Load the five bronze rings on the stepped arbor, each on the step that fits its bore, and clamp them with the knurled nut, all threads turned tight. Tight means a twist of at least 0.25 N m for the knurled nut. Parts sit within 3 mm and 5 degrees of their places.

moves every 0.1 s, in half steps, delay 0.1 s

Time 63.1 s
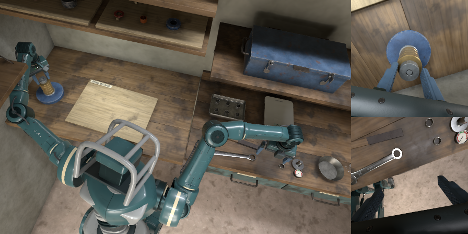C559 R627758355501600500594499466110e551704354 L348773458500600500437500423046e354741387

L500500500503386501500
L500500500503386501500
L500500500503386501500e499496498
L500500500500412500500
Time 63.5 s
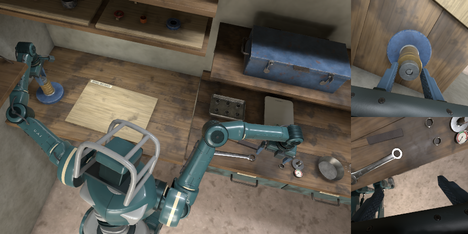C559 R627758355501600500594499466110e551704354 L348772458500600500515500401046e354742388

L500498500500456500500
L500500500
hold
L500500500500500500460
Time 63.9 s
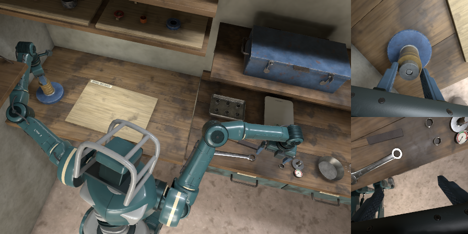C559 R627758355501600500594499466110e551704354 L348772458500600500552500415046e354741388

L500500500500500500460
L500500500500500500460
L501500497500500500490
L501500497500500500490
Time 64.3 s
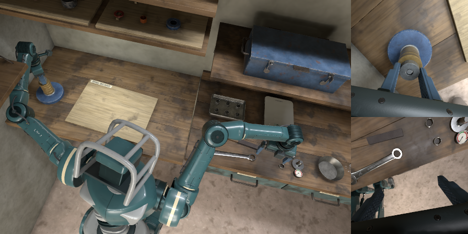C559 R627758355501600500594499466110e551704354 L348772458500600500552500415037e354741388

L501500497500500500490
L501500497499526498500
L501500497499570498500
L501500497497602499500
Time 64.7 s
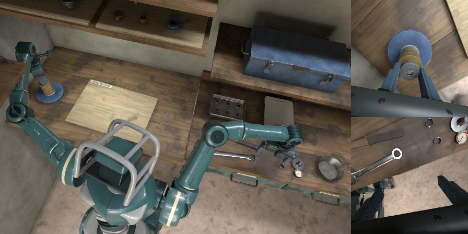C559 R627758355501600500594499466110e551704354 L348772458500600500540500408037e354741388

L501500497497612499500
L501500497497616497500
L501500497495616497500e503494501
L501500497496616499500
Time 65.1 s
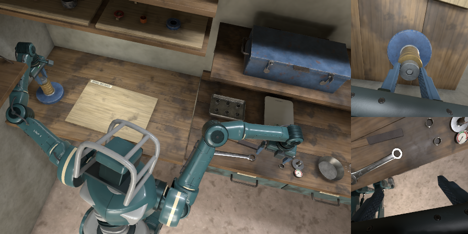C559 R627758355501600500594499466110e551704354 L348772458500600501461501408037e354742387

L501500497496614501500
L501500497496614501500
L501500497496614499500
L501500497496614499500e503494503
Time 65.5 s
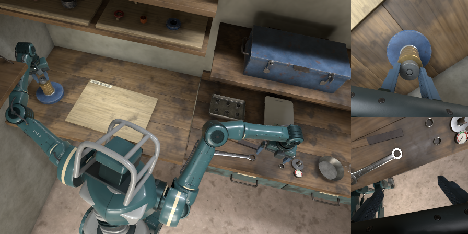C559 R627758355501600500594499466110e551704354 L348773458500600501406501467037e354742387

L501500497496614501500
L501500497496616501500
L501500497496616501500
L501500497497614499500
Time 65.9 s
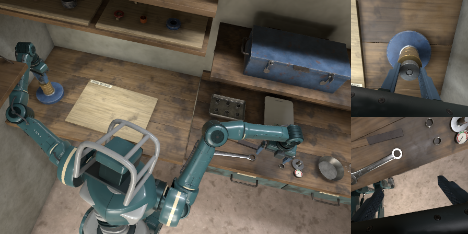C559 R627758355501600500594499466110e551704354 L348773458500600500412500548037e354742387

L501500497497614499500e500496500
L501500497497614499500
L501500497496614499500
L501500497496616499500
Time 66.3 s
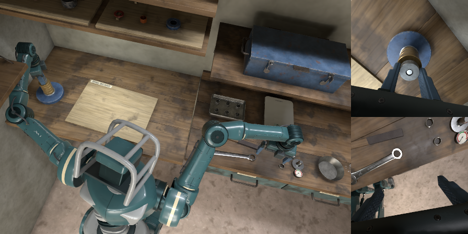C559 R627758355501600500594499466110e551704354 L348773458500600501477499597037e354741387

L501500497496614499500
L501500497495614497500e503494501
L501500497496616499500
L501500497496614499500
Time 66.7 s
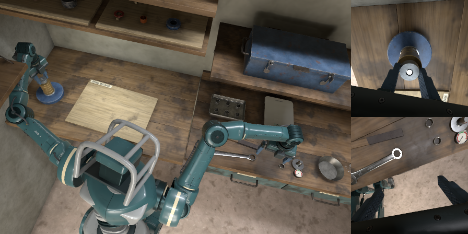C559 R627758355501600500594499466110e551704354 L348773458500600501557499582037e354742387

L501500497496614499500
L501500497496590501500
L501500497498544501500
L501500497498514501500
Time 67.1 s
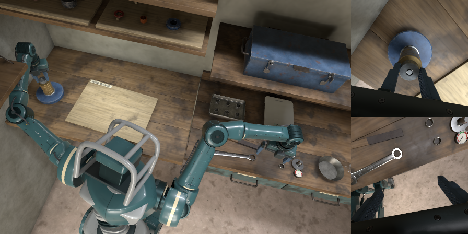C559 R627758355501600500594499466110e551704354 L348773458500600501596499527037e354742387

hold
hold
L501500497498500501510
L501500497498500501509
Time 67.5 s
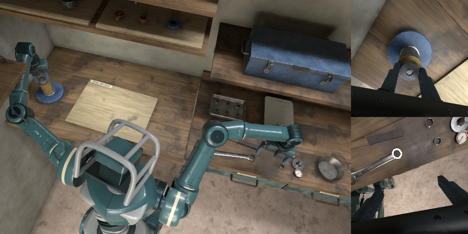C559 R627758355501600500594499466110e551704354 L348773458500600501597499524037e354742387

hold
hold
L498500501498474501500
L500500500501430502500e501494502
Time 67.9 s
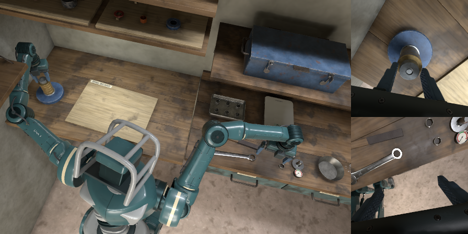C559 R627758355501600500594499466110e551704354 L348773458500600500597500526046e354742387

L500500500503398501500
L500500500503388501500
L500500500503386501500
L500500500501386502500e501496497
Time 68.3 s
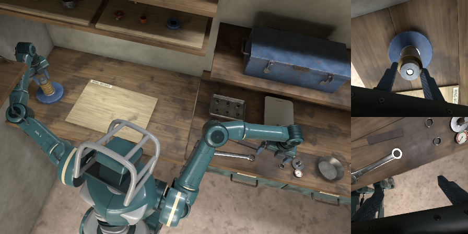C559 R627758355501600500594499466110e551704354 L348773458500600500555500584046e354742387

L500500500501386502500
L500500500503386501500
L500500500503386501500
L500500500502386499500
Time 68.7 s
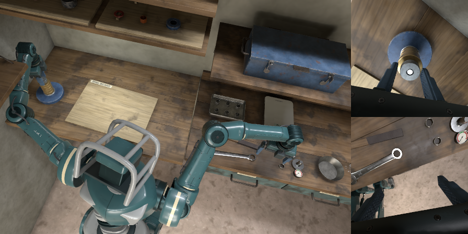C559 R627758355501600500594499466110e551704354 L348773458500600500475500597046e354741387

L500500500503386501500e500496500
L500500500501386502500
L500498500503386501500
L500500500503386501500
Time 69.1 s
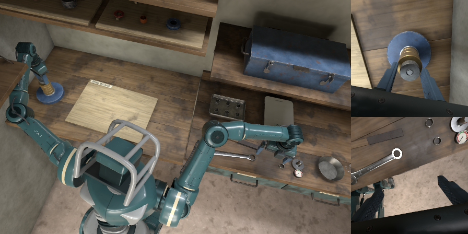C559 R627758355501600500594499466110e551704354 L348773458500600500411500546046e354741387

L500502500502386499500
L500500500502386499500e500496500
L500500500501386502500
L502500499501386502500
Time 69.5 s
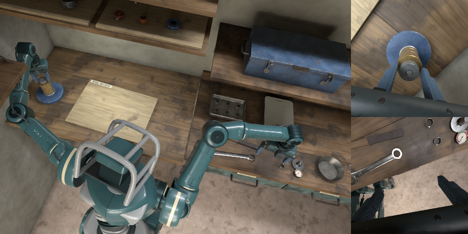C559 R627758355501600500594499466110e551704354 L348773458500600500406500465046e354742387

L500502500503386501500
L500500500503386501500
L500500500503388501500e499496498
L500500500503388501500
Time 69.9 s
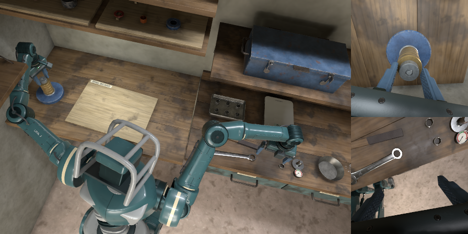C559 R627758355501600500594499466110e551704354 L348773458500600500463500407046e354742388

L500498500503386501500
L500500500503386501500
L500500500502412499500
L500500500500456500500
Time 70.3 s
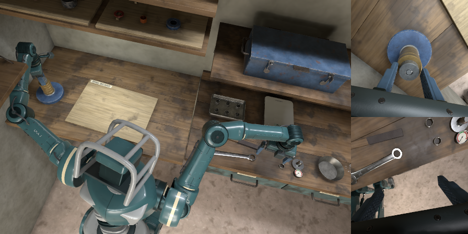C559 R627758355501600500594499466110e551704354 L348773458500600500542500409046e354742387

L500500500500488500500
L500500500
L500500500500500500460
L500500500500500500460
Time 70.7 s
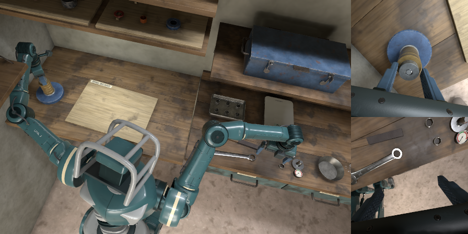C559 R627758355501600500594499466110e551704354 L348773458500600500552500415046e354742388

L500500500500500500460
L501500497500500500462
hold
hold
L501500497498526501500
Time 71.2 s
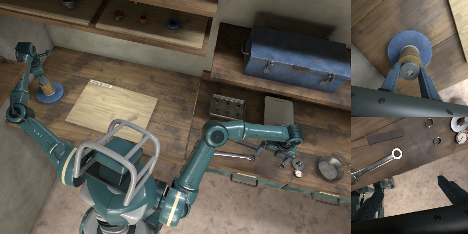C559 R627758355501600500594499466110e551704354 L348773458500600500552500415037e354742388

L501500497497570499500e500494500
L501500497497602499500
L501500497497614499500
L501500497496616499500
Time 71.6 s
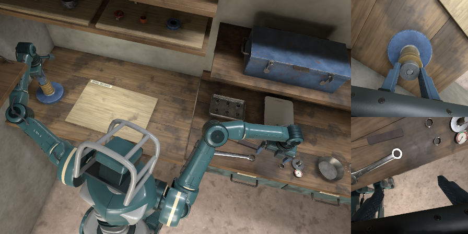C559 R627758355501600500594499466110e551703354 L348773458500600501512501401037e354742387

L501500497495616497500
L501500497495614497500e504492505
L499500498496612499500
L499500498496614501500
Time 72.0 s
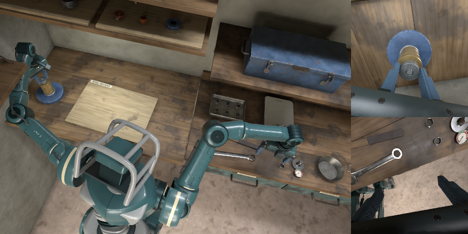C559 R627758355501600500594499466110e551704354 L348773458501600501434501425037e354742387

L499500498496614501500
L501500497496614501500
L501500497496614501500e501494504
L501500497496614501500
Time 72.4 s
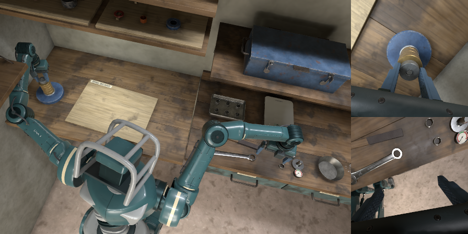C559 R627758355501600500594499466110e551704354 L348773458501600501400501498037e354742387

L502500499498614501500
L502500499497614499500
L501500497497616499500
L501500497497614499500e499494498
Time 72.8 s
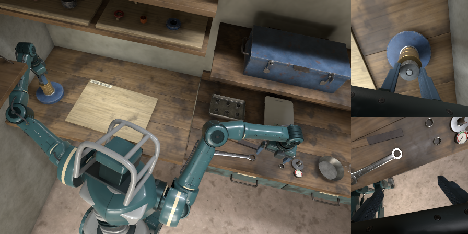C559 R627758355501600500594499466110e551704354 L348773458500600501431499573037e354742387

L501500497496612499500
L501500497496614499500
L501500497496614499500
L501500497496614499500
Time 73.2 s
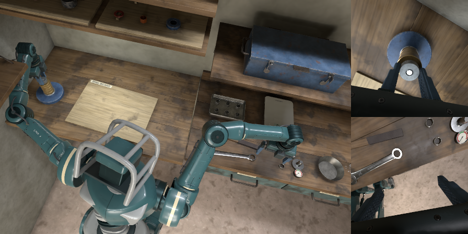C559 R627758355501600500594499466110e551704354 L348773458500600501508499600037e354741387

L501500497496614499500
L501500497496614499500e502494499
L501500497496614499500
L501500497496590499500
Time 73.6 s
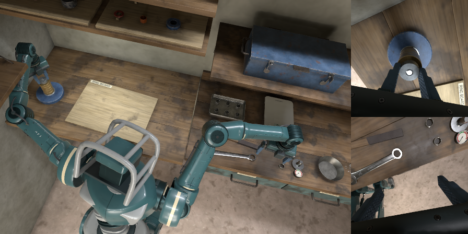C559 R627758355501600500594499466110e551704354 L348773458500600501579499561037e354742387

L501500497496544501500
L501500497498512501500
hold
hold
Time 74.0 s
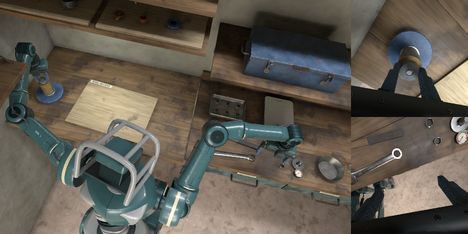C559 R627758355501600500594499466110e551704354 L348773458501600501597499524037e354741387

L501500497498500501510
L501500497498500501509
hold
hold
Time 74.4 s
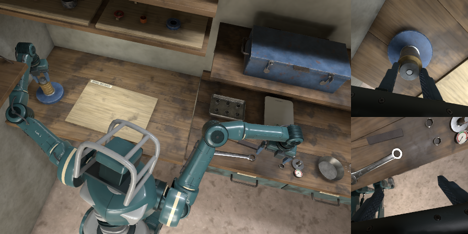C559 R627758355501600500594499466110e551704354 L348773458501600500597499524047e354741387

L500500500501474502500
L500500500501430502500
L500500500501398502500
L500500500503388501500
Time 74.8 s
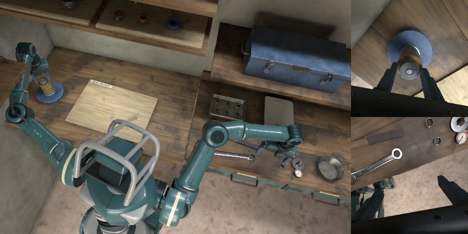C559 R627758355501600500594499466110e551704354 L348773458500600500589500546046e354742387

L500500500503386501500e499496496
L500500500503386501500
L501500502503386501500
L500502500503386501500
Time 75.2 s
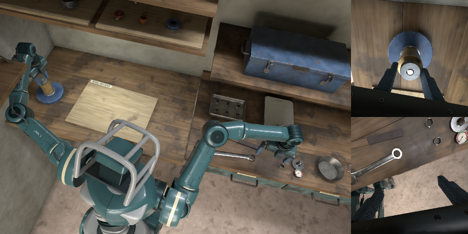C559 R627758355501600500594499466110e551704354 L348773458500600500526500596046e354741387

L500500500502386499500
L500498500502386499500e501494502
L500500500501386502500
L500500500501386502500
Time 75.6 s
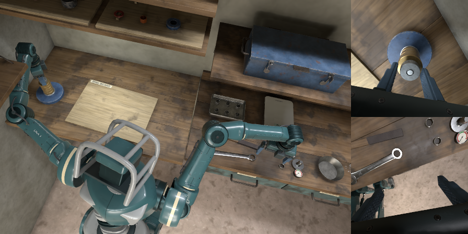C559 R627758355501600500594499466110e551704354 L348773458500600500446500584046e354742387

L500500500503388501500
L500500500503388501500
L500500500503386501500e500496500
L500500500502386499500
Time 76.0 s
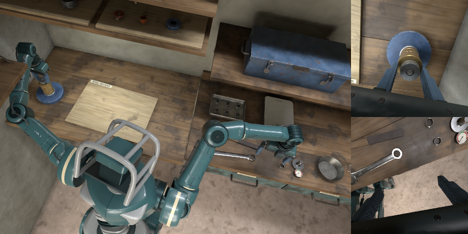C559 R627758355501600500594499466110e551704354 L348773458500600500401500517046e354742387

L500500500502386499500
L499502498501386502500
L500500500501388502500
L500500500503386501500e499496498
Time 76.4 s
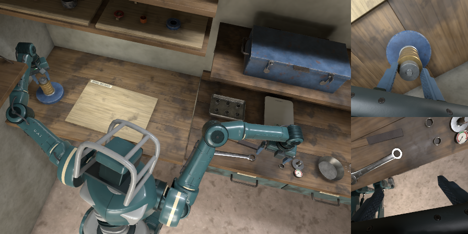C559 R627758355501600500594499466110e551704354 L348773458500600500422500438046e354742387

L500500500503386501500
L500498500503386501500
L500500500503388501500
L500500500503386501500
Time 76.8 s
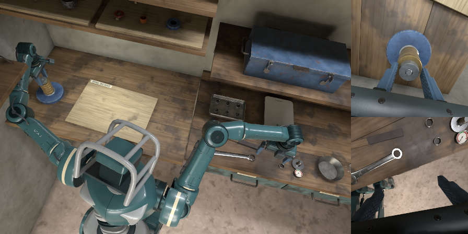C559 R627758355501600500594499466110e551704354 L348773458500600500493500400046e354742387

L500500500500412500500
L500500500500456500500
hold
hold
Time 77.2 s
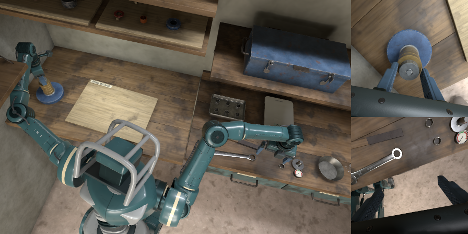C559 R627758355501600500594499466110e551704354 L348773458500600500552500414046e354742388

L500500500500500500460
L500500500500500500460
L500500500500500500460
L501500497500500500462
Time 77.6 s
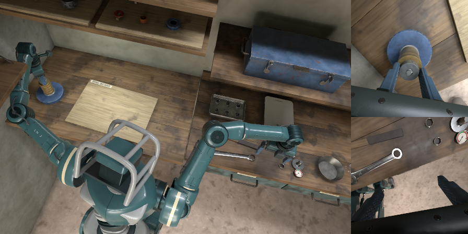C559 R627758355501600500594499466110e551704354 L348773458500600500552500415038e354742388

hold
hold
L501500497500526500500e497494499
L501500497497570499500
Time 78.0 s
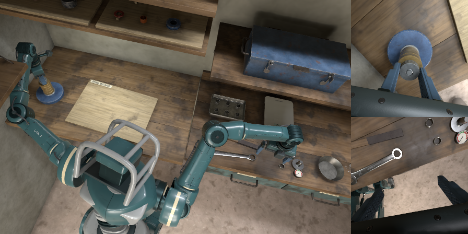C559 R627758355501600500594499466110e551704354 L348773458500600500551500414037e354742388

L501500497497602499500
L501500497497612499500
L501500497496614499500
L501500497496616499500e502492499
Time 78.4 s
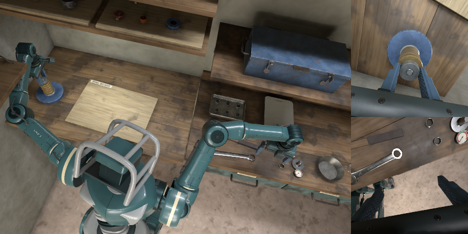C559 R627758355501600500594499466110e551704354 L348773458500600501481501402037e354742387

L501500497495614497500
L501500497496614499500
L499500498496614499500
L499500498496614501500
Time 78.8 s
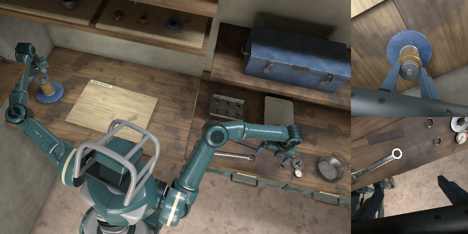C559 R627758355501600500594499466110e551704354 L348773458501600501414501448037e354742387

L499500498496614501500
L502500499496614501500
L502500499496614501500e503494501
L502500499498614501500
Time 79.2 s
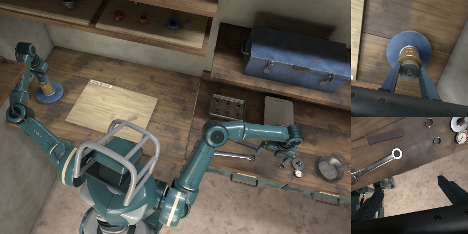C559 R627758355501600500594499466110e551704354 L348773458500600500404500529037e354742387

L501500497497614499500
L501500497497614499500
L502500499497614499500
L502500499496614499500e503494501
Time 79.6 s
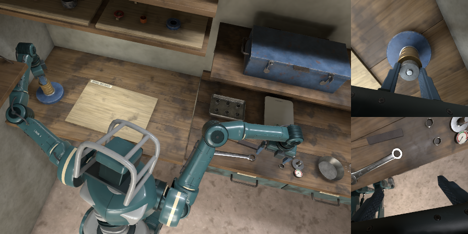C559 R627758355501600500594499466110e551704354 L348773458500600501458499591037e354742387

L501500497496614499500
L501500497495614497500
L501500497495614497500
L501500497496612499500
